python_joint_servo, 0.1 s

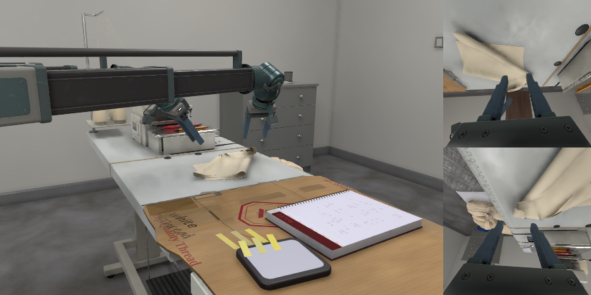R joints -18 229 237 32 -70 -63, 917 238 88, 18 57 -80, -96 27 -2, 56. L joints 9 56 84 2 -54 -4, 724 272 86, 58 6 -81, -10 99 0, 38. Torso joints 547. Camera 293 -759 335, 44 87 -24, 89 -45 0
right.servo_j([-0.318, 0.229, 0.237, 0.551, -1.213, -1.091])
right.gripper.move(0.056)
left.servo_j([0.161, 0.056, 0.084, 0.040, -0.942, -0.074])
left.gripper.move(0.038)
torso.move(0.547)

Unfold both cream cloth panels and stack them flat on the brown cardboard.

right.servo_j([-0.318, 0.229, 0.238, 0.547, -1.215, -1.090])
left.servo_j([0.160, 0.056, 0.084, 0.039, -0.942, -0.073])
torso.move(0.519)
